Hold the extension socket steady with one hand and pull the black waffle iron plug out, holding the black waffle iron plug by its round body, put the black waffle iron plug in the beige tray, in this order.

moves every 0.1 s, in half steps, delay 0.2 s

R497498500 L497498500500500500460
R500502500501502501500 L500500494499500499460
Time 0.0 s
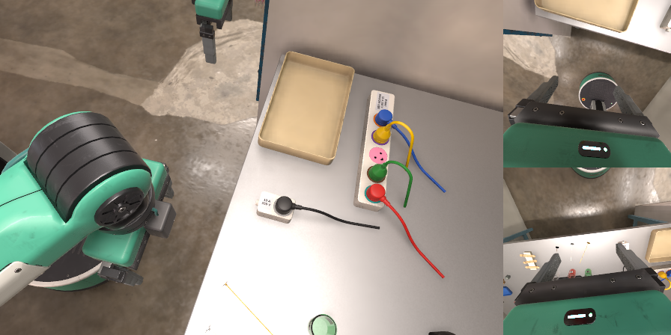C565 R471618278501600500523500597110e397576222 L487640386499600500476500403110e441597466

R504508502506506503500 L502500487500502497460
R511518503510514504500 L508504473499504496466
R520530506515522510500 L514508459497504491500
R524538510520526512500 L518512449496504490500
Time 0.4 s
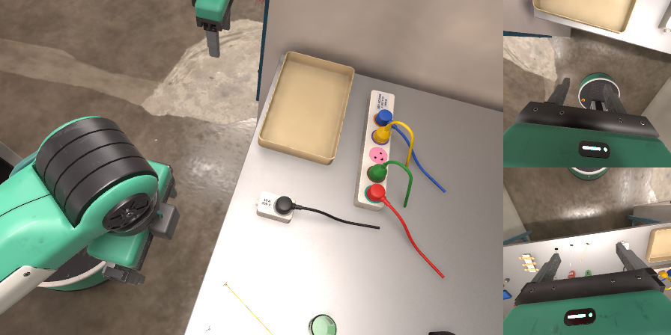C565 R472620279499600503527497596110e398577222 L488640384500600500475500403055e441597465

R527538510521528513500 L521512447496506490500
R527538510521528513500 L520510445496506490500
R528538512522528512500 L518510444496506487500
R528538512521528510500 L518512444496506487500
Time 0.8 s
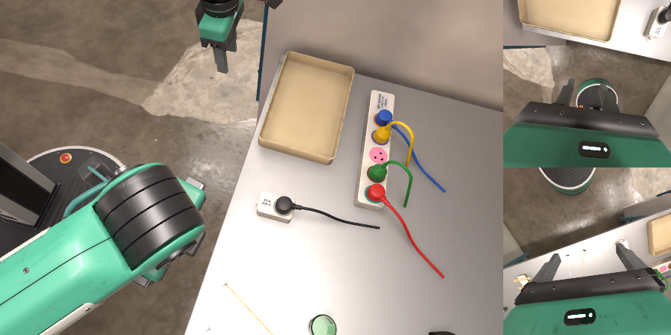C565 R477628281492598518546488588110e402584223 L493643373507600497472499404048e445598459

R528538512520528512500 L520512445495506489500
R529538511521528513500 L521510447495506489500
R529538511522528512500 L520510448496506490500
R529538511522530512500 L520512445496506490500
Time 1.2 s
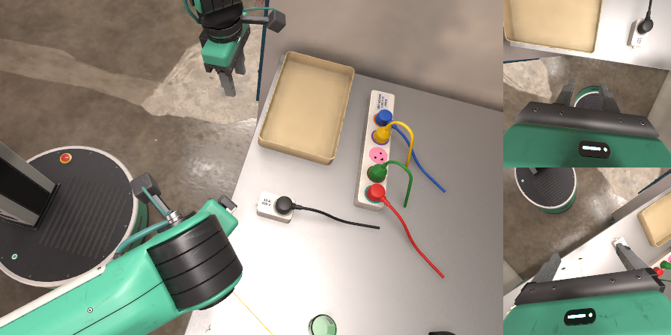C565 R484637283488593535564480574110e405592225 L497646361515599493467498405048e449599451

R529536511521530513500 L518512444496506487500e515502461
R531536512521528513500e517538517 L520510445496506487500
R531536512522528512500e515538516 L520508445495506489500
R531536512521528510500 L518512447495506489500
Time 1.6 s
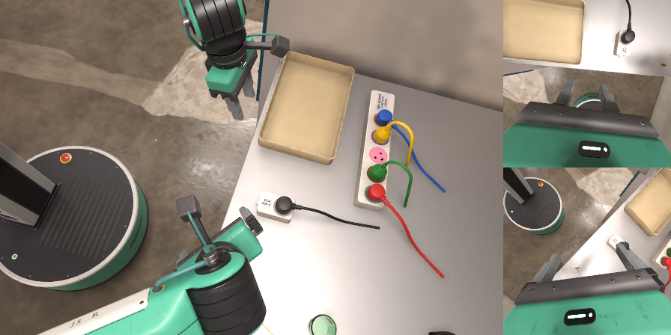C565 R492645285489584553581477554110e408601226 L502649349522597489463498407048e453600443

R532538511520528512500 L520514448495506489500
R532536511521530513500 L521514447495506489500
R532536511521530513500 L521514447496506490500
R532536511521528513500 L520516448497506489500
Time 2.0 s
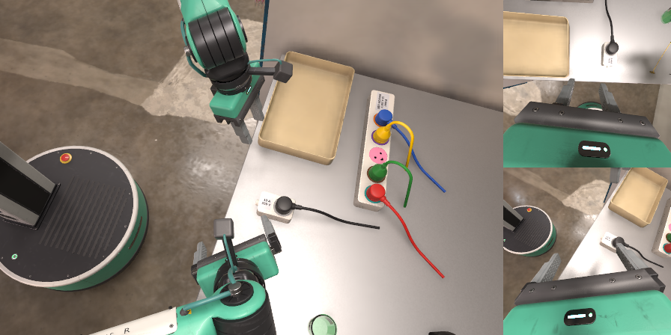C565 R499653287495574567592478532110e411609229 L506652337529594485459498409048e455602434

R531536512522528512500 L521518450496506487500
R529536513522530512500 L521522452495506489500
R529538513521530513500 L521524452495506489500
R528538515520528512500 L522526457495506489500
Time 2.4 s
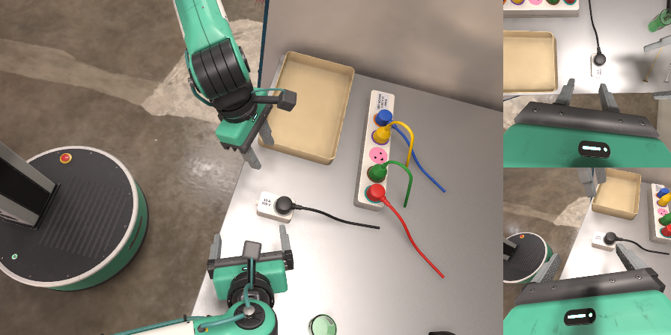C565 R507662289504561579598484508110e412619232 L511656326536591481455499411048e458604425

R527538516520528512500 L521532461495506489500
R521536516520528512500 L519536468496504490500
R517532515518524510500 L518532475497504491500
R511528514513516507500 L513526485497502494500
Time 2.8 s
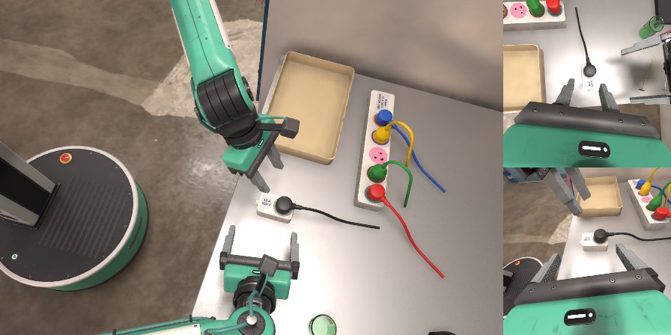C565 R513671292516550585599494485110e412628234 L516663316542588476451499413048e459609418

R505522514506508503500 L507518493
R500512511 L503508500
R498504504
hold
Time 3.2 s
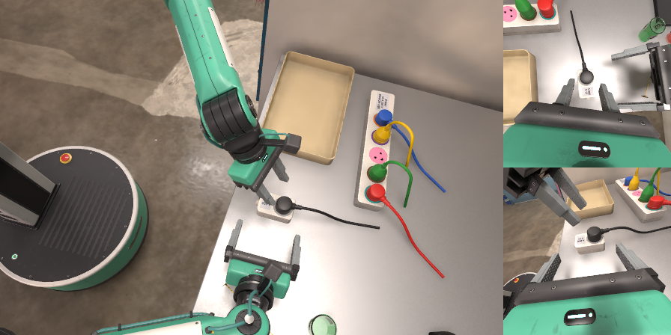C565 R516676295522544587597500475110e412635236 L519669313544586474450500414048e459612414

hold
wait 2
R496496501
R496494501 L497496503
hold
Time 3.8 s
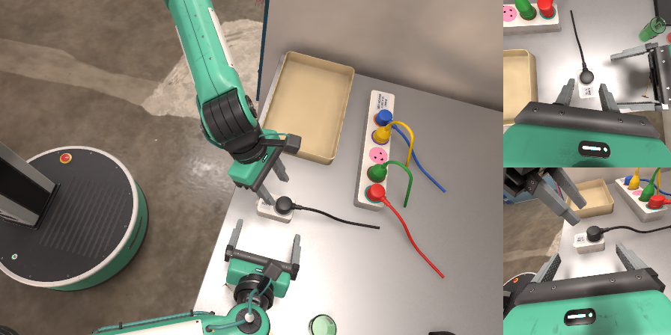C565 R516677295523544587597500475110e412636237 L519669313544586474450500414048e459613414

R496496501
hold
hold
R500504514500502500500 L499504499
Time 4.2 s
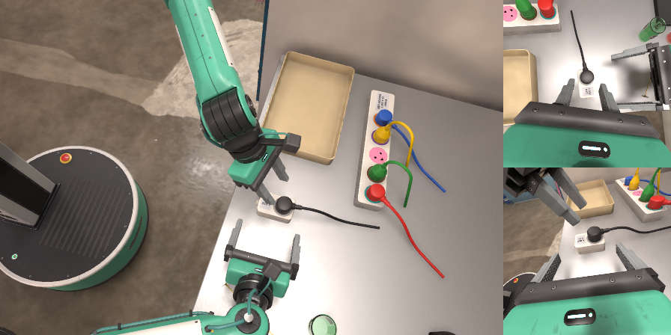C565 R516677295523544587597500475110e412635236 L519669314544586474450500414048e459613414

R504512527 L503512497
R506522538 L507520496500502500500
R512528547 L510526493
R513530551500502500500 L510528490
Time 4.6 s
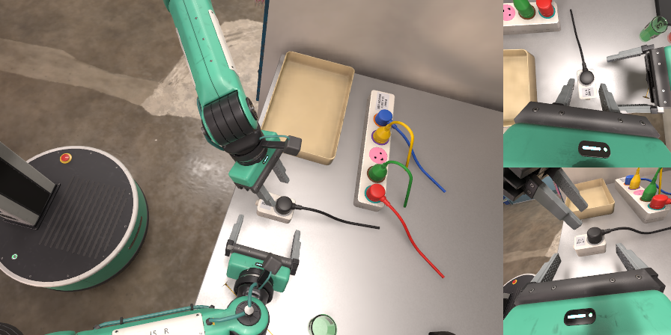C565 R517679298523544587597500474110e412636238 L520671313544586474450500414048e459613413

R512528550 L509528492
R507526545 L509528495
R505522537 L509528495
R504514524 L509524495
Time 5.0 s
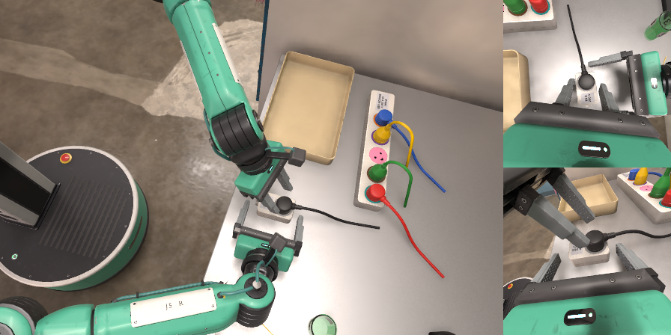C565 R520686309524544587596500473110e416640247 L522677311544586474449500414048e459617410

R501506516500500500460 L507520496
R498502507500500500460 L503512497
R496498504500500500460 L501506499
R496496501500502500460
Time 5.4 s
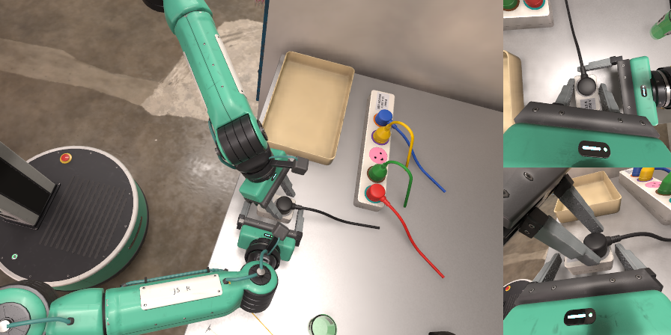C565 R521689314524544587596501473096e418642253 L524683310544586474449500414048e458620407

R497496500500502497490
R497496500500500497490
R496498501500500500490 L497498500501500499460
R496498501 L499498501501500499460
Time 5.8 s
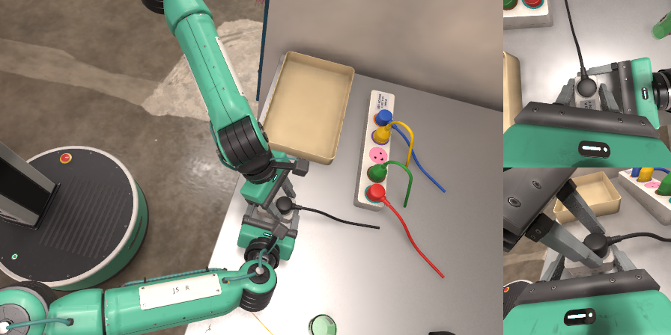C565 R521689314525544586596500473086e418642253 L525684310544586474449500414048e458621407

L499498501500500500462
hold
hold
hold
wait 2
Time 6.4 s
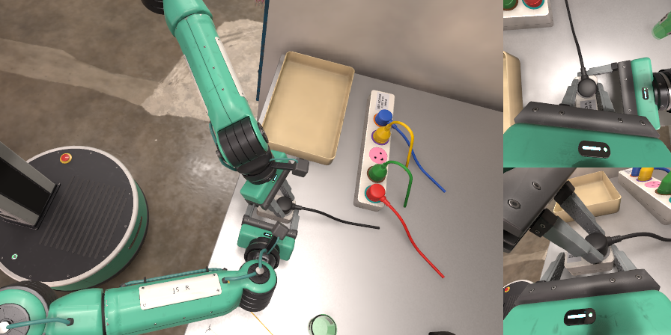C565 R521689314525544586596500472086e418642253 L525684310544586474449500414034e458621406

R496506501499498501500 L497490500499500499500
R494514500498498504500 L497482500
R494520500497500506500 L497474500
R494524497 L496464498497502497500
R494524497 L494454497
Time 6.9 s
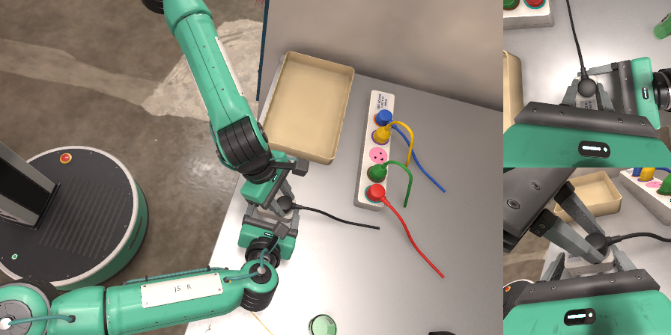C565 R521689314524544587596501473086e418642254 L525684310545586475450501414034e458621406

L494442497
R494516497 L494428497499502499500
R494508497499502501500 L496436498
R494504497 L500452500500500503500
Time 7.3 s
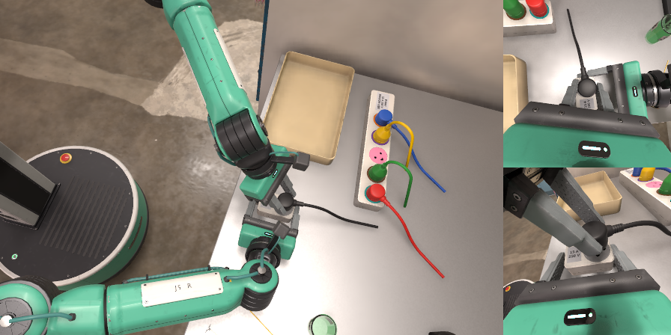C565 R522689314524544587596501473086e419642255 L525678310545585474449500414034e459618407

R496500498500500500500 L500460500
L499474501
hold
hold
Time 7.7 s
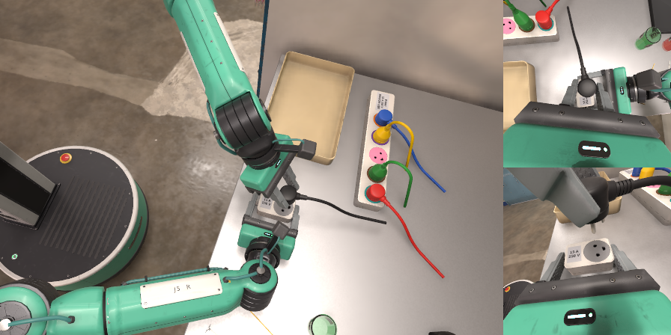C565 R521689314524544587596501473086e418642254 L525666310544586473449500414034e459612408

R496500498
hold
R496500498500500500522 L499488501
L497470500
L497444503
L496418510
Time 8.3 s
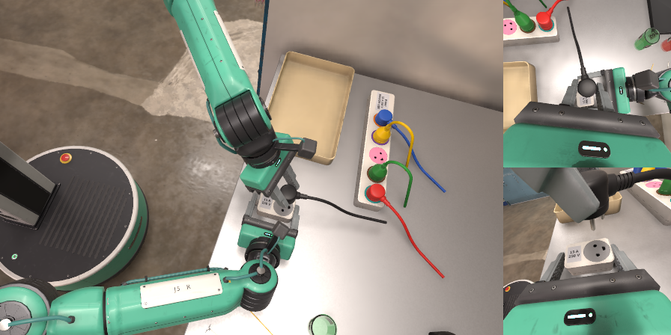C565 R521689314524544587596501473097e418642254 L525665310544586473449500414034e459611408

R493492493 L498410527501492501500
R491484481e499488490 L499418548501478501500
R488472462 L500440569500466500500
R482460440 L502466586501464499500
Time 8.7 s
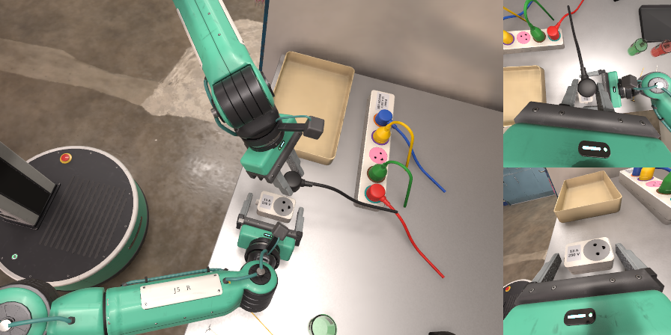C565 R521689313524544587596501473108e418642253 L525650312545586475451500413034e459604410

R476454420 L502484595500464500500
R474454409 L502492595500464500500
R474460406 L502498595500464500500
R474466403 L502502598500464500500
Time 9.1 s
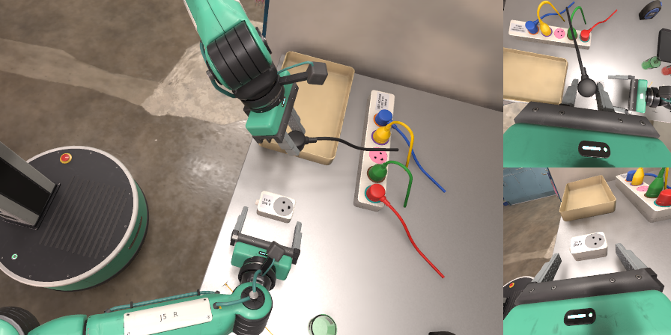C565 R518682301524544587596500473108e414638241 L526642330550586487475500403034e457598421

R475474410 L501512593500464500500
R478478419 L500530586500464500500
R483484436 L500552572500464500500
R487488457 L500572552500464500500
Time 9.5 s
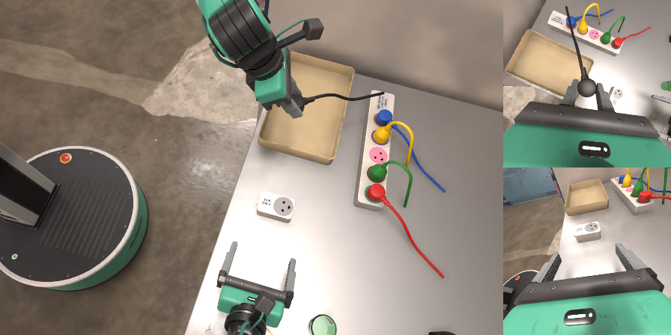C565 R513675281524544587596500473108e407634229 L527643350552586500501500400034e455597433

R492494480 L499582531500464500500
R495496491 L498588516500466500500
R497498500 L496590507501476499500
L497594503
